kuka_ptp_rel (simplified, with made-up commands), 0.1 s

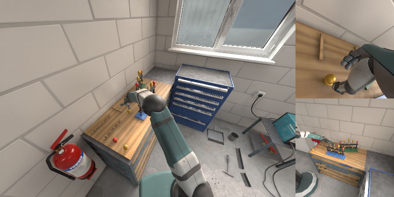R joints -25 52 73 18 0, 703 318 103, 0 0 -100, 90 43 0, 46, tips 15 16 124, 24 77 125, 6 77 125. Torso joints 651. Base. Head -3 41. Camera 24 168 781, 76 -4 -65, -6 -100 0

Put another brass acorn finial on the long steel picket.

PTP_REL {A1 0.01, A2 -0.08, A3 0.36, A4 -0.29, A5 -0.01}
GRIP(46.4)
